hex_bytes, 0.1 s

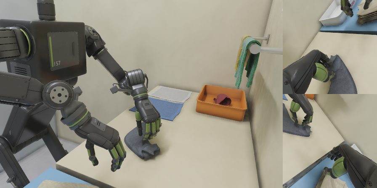R -79 365 457, 1 100 0, 100 -1 5, 34, tips 15 22 124, 21 71 125, 4 71 126, -12 72 121, -27 73 109. L 29 410 676, -3 100 4, -58 -5 81, 16, tips 15 -31 124, 21 -62 125, 4 -62 125, -13 -63 122, -27 -65 109. Base. Camera 1293, 2 34 94, 100 -5 0

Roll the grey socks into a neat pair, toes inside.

800800800800800800A428008008008008008008008008008008008008008008008047A37E27DD80B810D5B800800800800800800800800800800800800800800800800800800
